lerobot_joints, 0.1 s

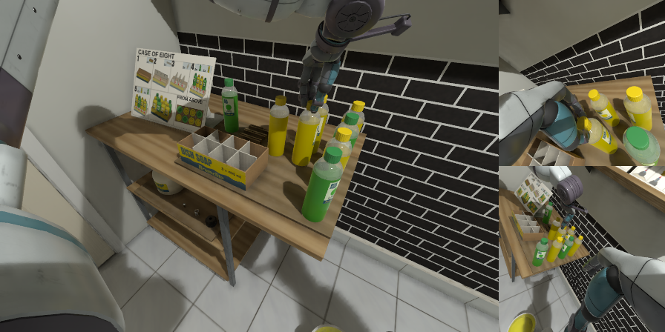R joints 127 58 -51 126 95 -90 30, 577 -158 342, 0 0 -100, 77 64 0, 119, tips 21 -14 152, 30 130 154, 6 130 155. L joints -7 138 49 111 82 -83 106, 756 264 225, -1 1 -100, -69 -72 0, 20, tips 21 -38 153, 30 -83 155, 5 -72 154. Torso joints 274. Base. Camera 245 55 451, 58 49 -65, 65 -76 0
{"right_j1.pos": 126.7, "right_j2.pos": 57.6, "right_j3.pos": -50.6, "right_j4.pos": 126.2, "right_j5.pos": 95.5, "right_j6.pos": -89.6, "right_j7.pos": 30.3, "right_grip.pos": 100, "right_thumb_x.pos": 21.3, "right_thumb_y.pos": -13.6, "right_thumb_z.pos": 151.9, "right_index_x.pos": 29.9, "right_index_y.pos": 129.6, "right_index_z.pos": 153.6, "right_middle_x.pos": 5.8, "right_middle_y.pos": 130.3, "right_middle_z.pos": 154.5, "left_j1.pos": -7.3, "left_j2.pos": 137.6, "left_j3.pos": 48.8, "left_j4.pos": 111.3, "left_j5.pos": 81.9, "left_j6.pos": -82.9, "left_j7.pos": 106.3, "left_grip.pos": 16, "left_thumb_x.pos": 21.3, "left_thumb_y.pos": -37.6, "left_thumb_z.pos": 152.8, "left_index_x.pos": 29.7, "left_index_y.pos": -82.7, "left_index_z.pos": 154.6, "left_middle_x.pos": 5.5, "left_middle_y.pos": -72.4, "left_middle_z.pos": 153.5, "t1.pos": 273.9, "forward.pos": 0.0, "left.pos": 0.0, "turn_left.pos": 0.0}

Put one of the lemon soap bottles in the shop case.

{"right_j1.pos": 126.7, "right_j2.pos": 57.6, "right_j3.pos": -50.6, "right_j4.pos": 126.3, "right_j5.pos": 95.5, "right_j6.pos": -89.6, "right_j7.pos": 30.4, "right_grip.pos": 100, "right_thumb_x.pos": 21.2, "right_thumb_y.pos": -13.5, "right_thumb_z.pos": 151.9, "right_index_x.pos": 30.0, "right_index_y.pos": 129.5, "right_index_z.pos": 153.6, "right_middle_x.pos": 5.7, "right_middle_y.pos": 130.2, "right_middle_z.pos": 154.5, "left_j1.pos": -4.2, "left_j2.pos": 133.8, "left_j3.pos": 49.7, "left_j4.pos": 113.2, "left_j5.pos": 81.8, "left_j6.pos": -81.2, "left_j7.pos": 97.9, "left_grip.pos": 4, "left_thumb_x.pos": 23.3, "left_thumb_y.pos": -55.6, "left_thumb_z.pos": 147.3, "left_index_x.pos": 29.8, "left_index_y.pos": -68.7, "left_index_z.pos": 150.6, "left_middle_x.pos": 6.1, "left_middle_y.pos": -69.0, "left_middle_z.pos": 152.0, "t1.pos": 274.2, "forward.pos": 0.1, "left.pos": 0.0, "turn_left.pos": 0.0}
